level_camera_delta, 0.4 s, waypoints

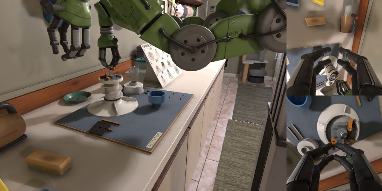R -167 188 898, 1 100 0, -81 1 -58, 3, tips 18 -10 146, 18 9 146, -18 4 146, -18 -6 146. L -219 66 532, -42 88 21, -78 -47 41, 16, tips 19 16 146, 18 -16 146, -18 -16 146, -18 16 146. Base. Camera 1299, -1 36 93, 100 3 0

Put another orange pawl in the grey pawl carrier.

R501504500500500500497t500513493i499481491m500482489r500517490 L500500500500500500501t500499500i500500500m500500500r500500500 B500500500
